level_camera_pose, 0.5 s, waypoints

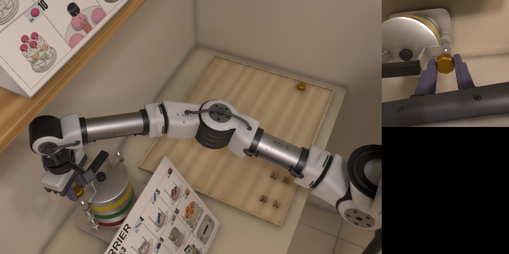R -327 858 506, 0 100 0, -33 0 -94, 28. Base. Camera 1954, -4 78 63, 100 5 0
R418715377500600500467500406028 B500500500

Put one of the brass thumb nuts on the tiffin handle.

R418720377500600500467500406000
